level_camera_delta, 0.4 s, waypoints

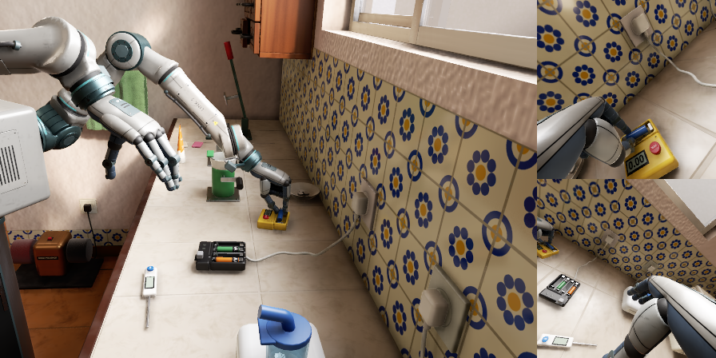R -194 267 623, 0 100 0, 99 0 -15, 93, tips 15 -10 122, 21 103 119, 4 105 123, -13 105 119, -28 101 98. L 53 497 971, 17 98 -10, -98 18 13, 0, tips 15 -41 120, 16 -63 122, 7 -32 70, -8 -29 64, -17 -31 57. Camera 538, 2 39 92, 100 -5 0

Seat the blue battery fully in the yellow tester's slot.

R500500501500500500500 L502494500497502501500t503480490i504523492m500500500r500501500l500500501
